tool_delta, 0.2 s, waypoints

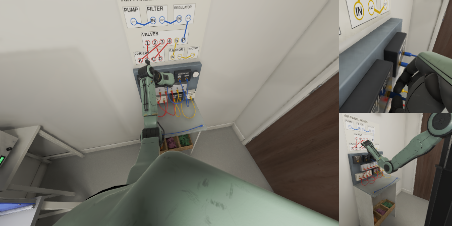R -24 547 708, -9 86 51, 98 0 17, 0, tips 20 44 127, 25 69 132, 8 54 76, -13 51 67. Base. Head -65 52. Camera 1625, 0 79 62, 100 0 0

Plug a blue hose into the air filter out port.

R502498497500500500501t500499500i501500500m500499501r500500500 E501500
